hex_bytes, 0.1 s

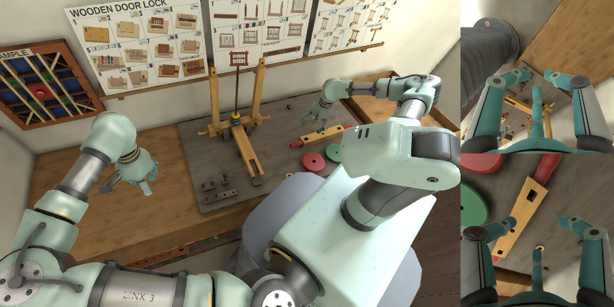R 423 856 763, -2 100 10, -40 -9 91, 77, tips 0 -47 146, 40 23 147, -41 23 146. L -238 616 311, 0 100 0, -100 0 2, 27, tips 0 22 146, 19 -11 146, -19 -11 146. Base. Camera 1780, 1 83 56, 100 -2 0

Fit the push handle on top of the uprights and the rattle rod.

76C7CA827834801804742800800800800800800800800800800800800800800800CF0800800800800800800800800800800800800
